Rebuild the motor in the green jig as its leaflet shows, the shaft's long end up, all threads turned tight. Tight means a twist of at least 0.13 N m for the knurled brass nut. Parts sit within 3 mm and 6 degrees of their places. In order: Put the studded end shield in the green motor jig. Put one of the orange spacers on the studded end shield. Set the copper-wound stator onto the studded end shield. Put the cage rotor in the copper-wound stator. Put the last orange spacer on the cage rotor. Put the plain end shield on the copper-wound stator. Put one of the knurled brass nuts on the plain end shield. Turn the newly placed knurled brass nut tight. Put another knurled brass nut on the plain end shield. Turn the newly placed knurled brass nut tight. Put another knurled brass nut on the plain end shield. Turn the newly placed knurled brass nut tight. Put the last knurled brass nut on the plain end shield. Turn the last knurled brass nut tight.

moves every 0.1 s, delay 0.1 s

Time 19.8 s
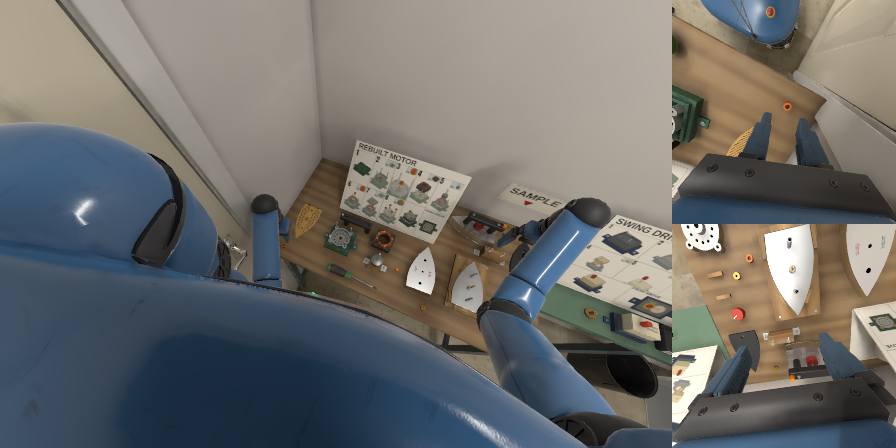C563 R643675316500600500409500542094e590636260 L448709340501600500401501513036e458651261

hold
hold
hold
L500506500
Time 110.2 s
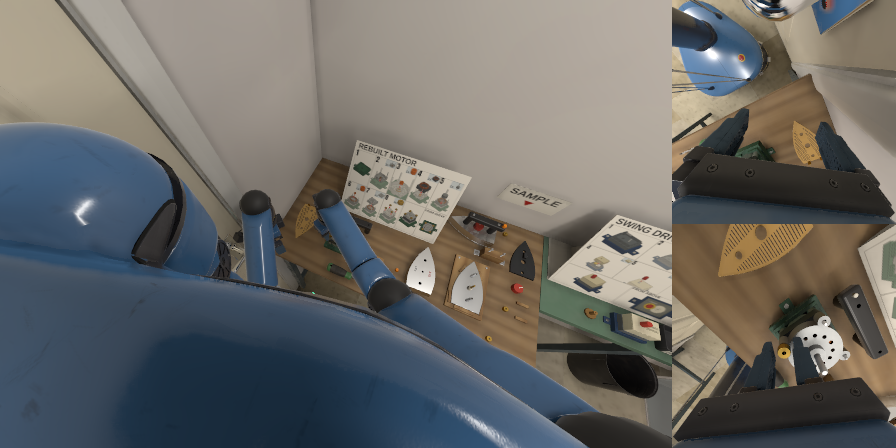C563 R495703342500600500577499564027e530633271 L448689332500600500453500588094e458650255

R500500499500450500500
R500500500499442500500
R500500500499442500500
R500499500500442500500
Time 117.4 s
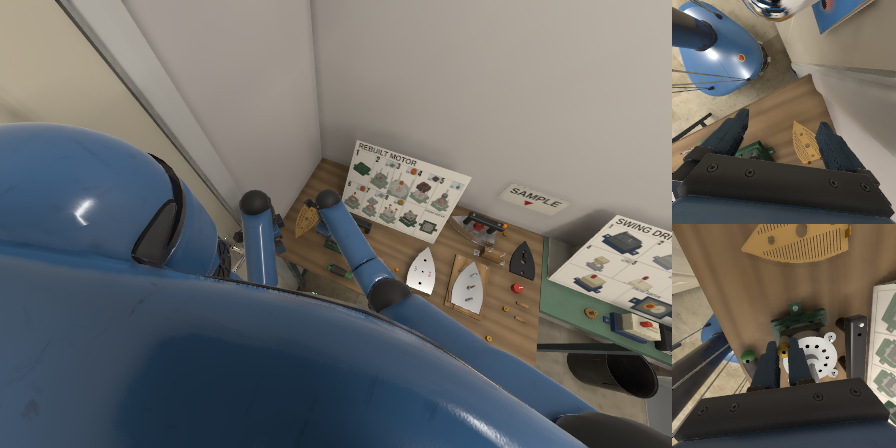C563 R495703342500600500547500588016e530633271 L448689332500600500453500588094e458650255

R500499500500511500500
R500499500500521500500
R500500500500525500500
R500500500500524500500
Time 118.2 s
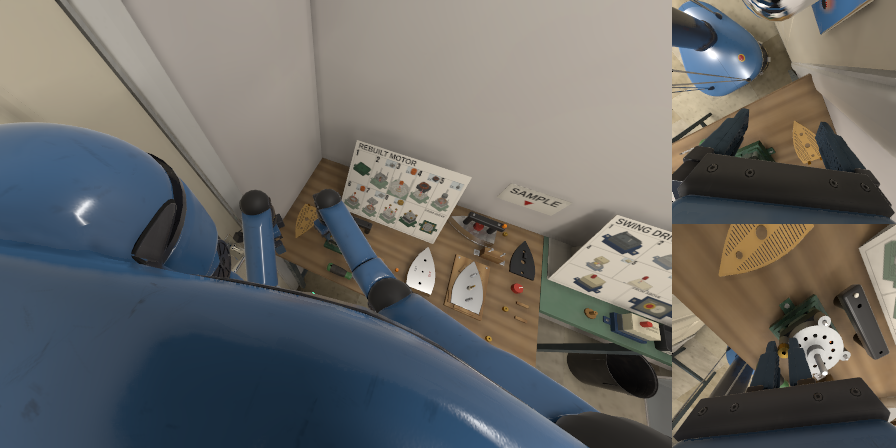C563 R495703342500600500577500564017e530633271 L448689332500600500453500588094e458650255

R500500500500500500510
hold
hold
hold
hold
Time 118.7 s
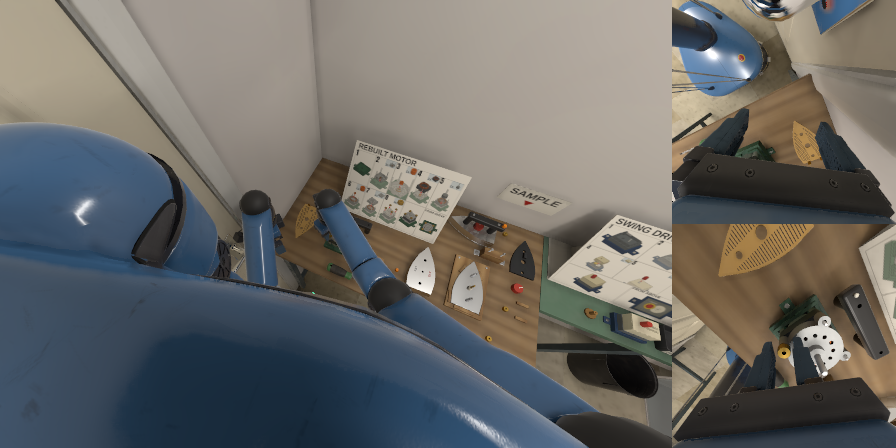C563 R495703342500600500577500564027e530633271 L448689332500600500453500588094e458650255

hold
R500490499
R501479499
R501467499500497500500
R505460497500491500500
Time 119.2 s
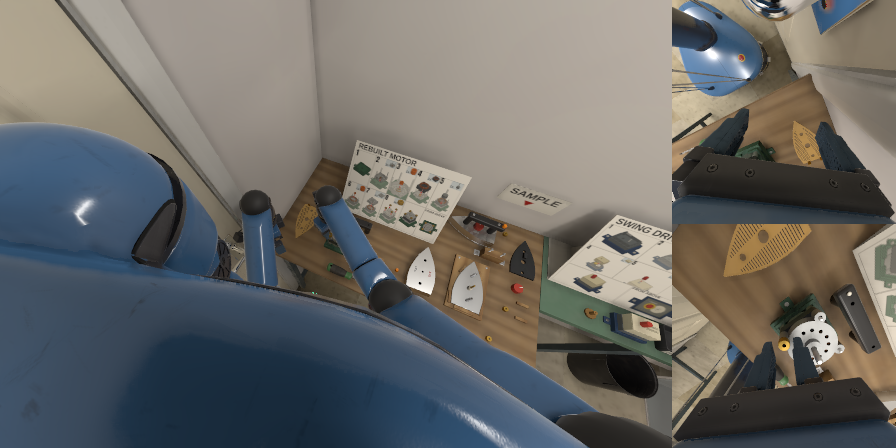C563 R495694342500600500576500565027e531634270 L448689332500600500453500588094e458650255

R521467487500482500500
R538480476500473499509
R547494470499470499500
R550502468499470500500
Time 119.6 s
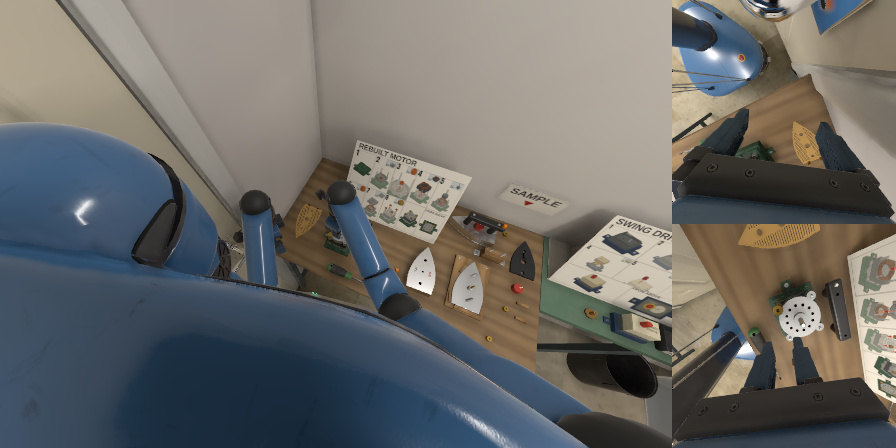C563 R509684333500600501549499587027e539642260 L448689332501600500453500588094e458650255

R550506467499471500500
R550506467500472499500
R550506468500473499500
R550506468499473499500
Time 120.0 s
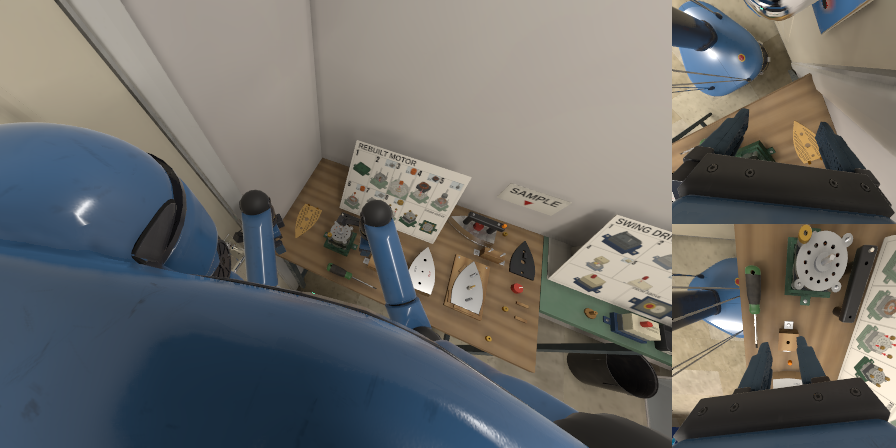C563 R531687319500600501508499600036e549649243 L448689332500600500453500588094e458650255

R550506467499475499500
R550506467500477499500
R550506468500478500500
R550506468499479500500
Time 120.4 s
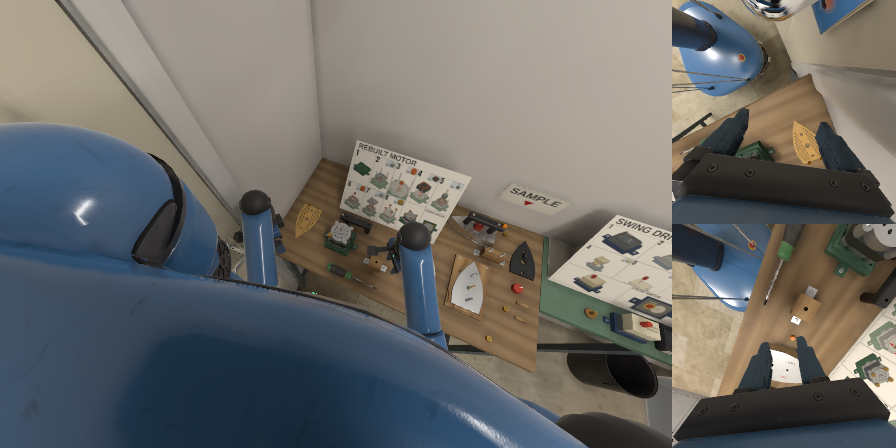C563 R552689305499600501472499596036e554651227 L448689332500600500453500588094e458650255

R550506468499480499500
R550506468500482498500
R551506467500484499500
R551506467500485499500
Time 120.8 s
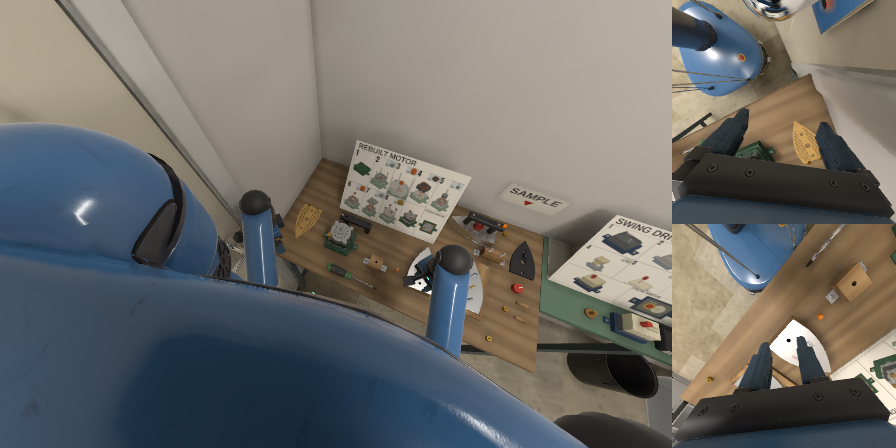C563 R577692289499600501445499583036e552651216 L448689332500600500453500588094e458650255

R550506468499486499500
R550506468499487499500
R551506468500487499500
R551506467500486498500
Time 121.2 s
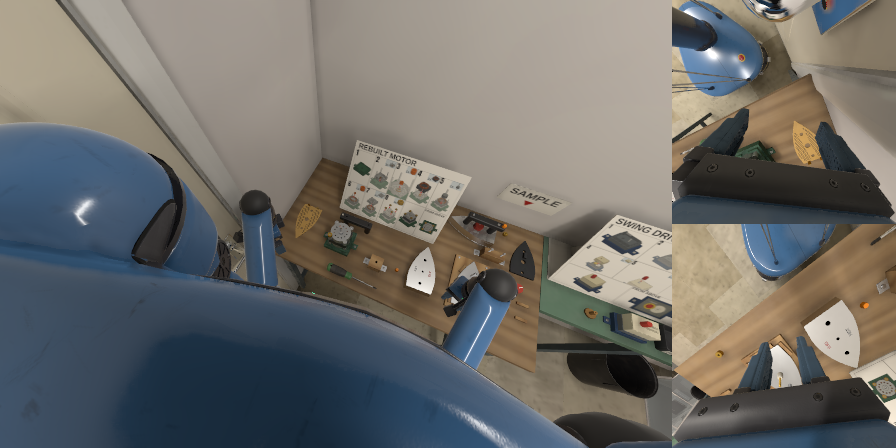C563 R596694277499600501431498572036e548650215 L448689332500600500453500588094e458650255

R550506467499486498500
R550506468499485499500
R550510469499484499500
R548516470499482499500
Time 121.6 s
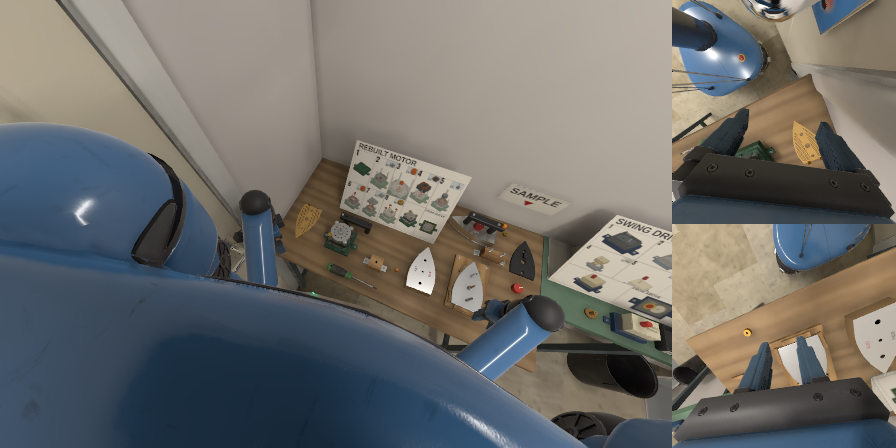C563 R618697263499600501416499555036e551651221 L448689332500600500453500588094e458650255

R538523475499481499500
R527527482499482499500
R515524490500485499500
R506518496500488499500
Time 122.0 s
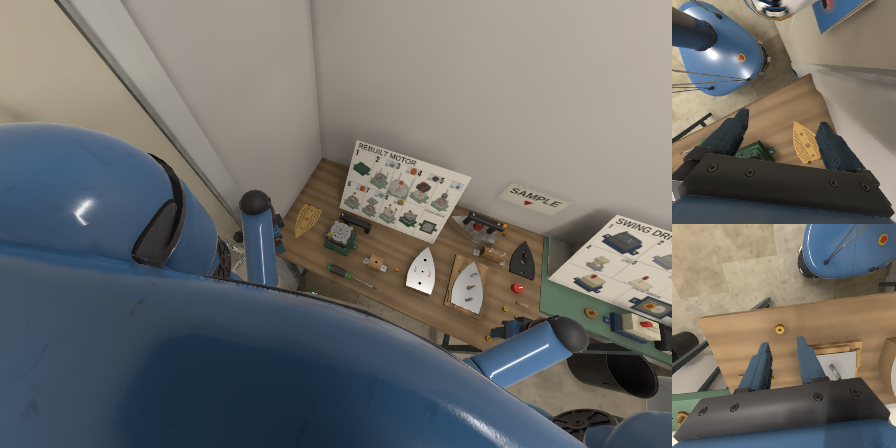C563 R630707255499600501405499531036e556651224 L448689332500600500453500588094e458650255

R501510499
R500503500500498499500
hold
hold
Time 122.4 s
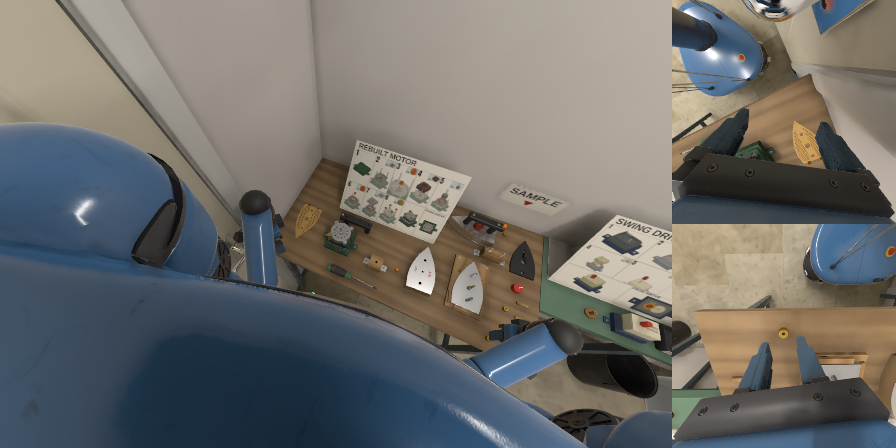C563 R631710254500600501403500525036e557651224 L448689332500600500453500588094e458650255

R501507500499500500500
R500515500
R500520500
R500523499
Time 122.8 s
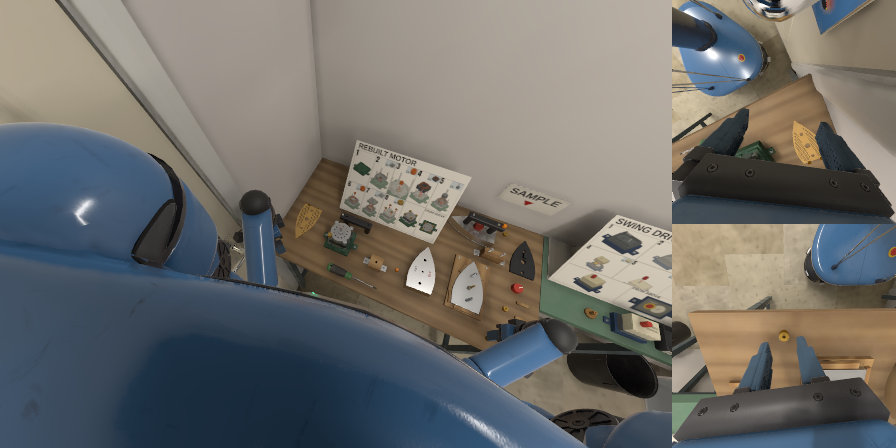C563 R631717254500600500403500525036e557651224 L448689332500600500453500588094e458650255

R500522499
R500518500
R500511500
R500506500
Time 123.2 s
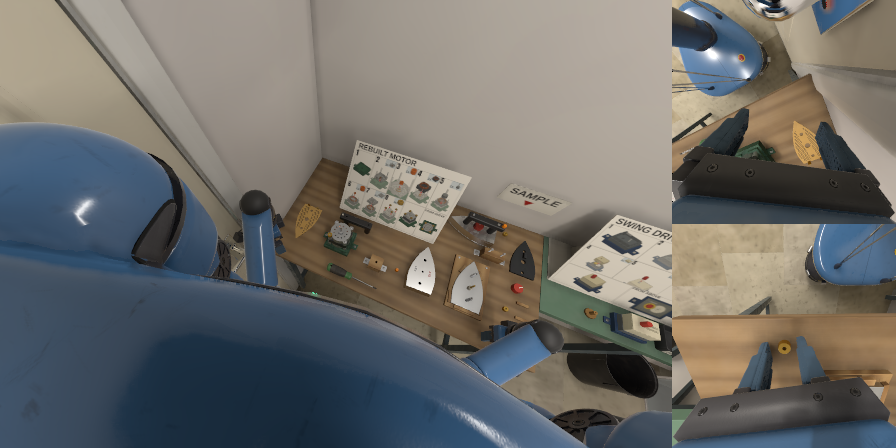C563 R631724254500600500403500525036e558651225 L448689332500600500453500588094e458650255

R500503500
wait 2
R499499500500500500472
hold
R500500500
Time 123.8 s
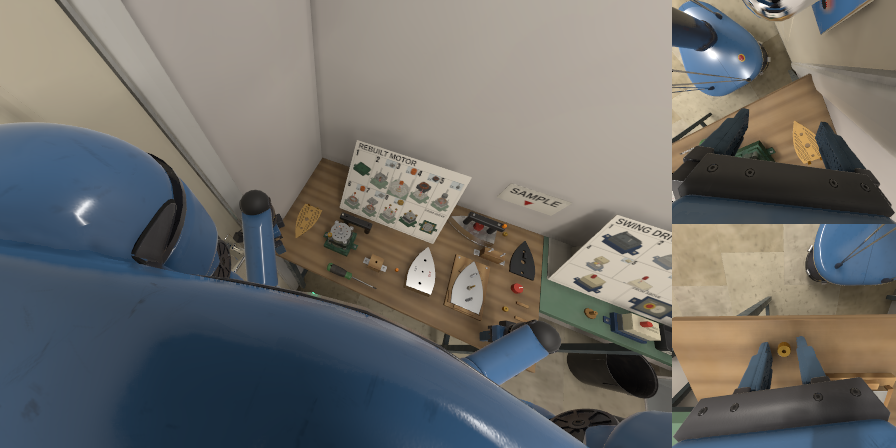C563 R631724254500600500403500525036e558651225 L448689332500600500453500588094e458650255

hold
hold
hold
hold
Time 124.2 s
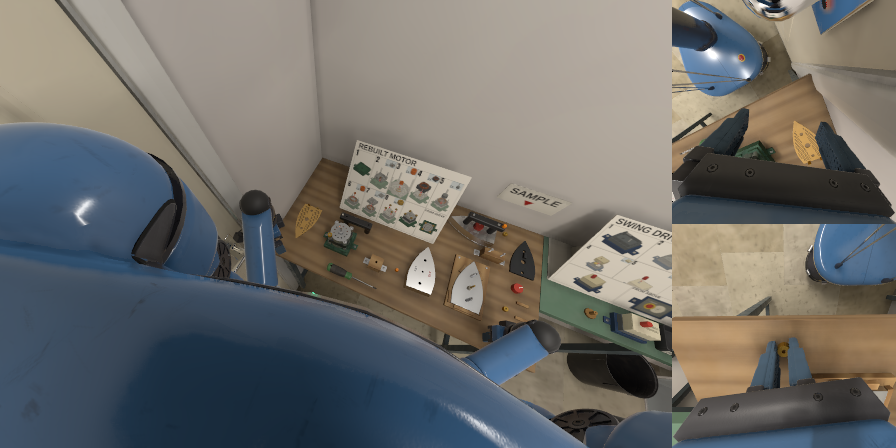C563 R631724254500600500403500525016e558651225 L448689332500600500453500588094e458650255

hold
R500490500
R500479500
R500468500
R498459501500498500500
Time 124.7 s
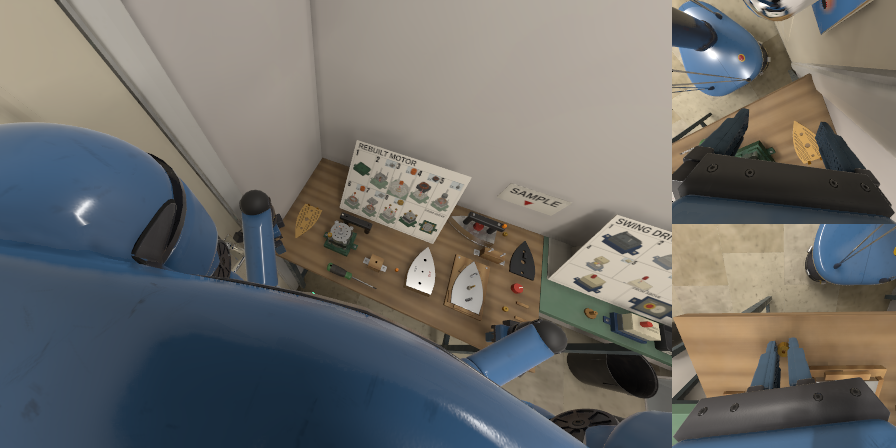C563 R631716254500600500403500525016e557651224 L448689332500600500453500588094e458650255

R490454508500487500500
R480455517500474501500
R468466526500465501500
R459479533500460501500
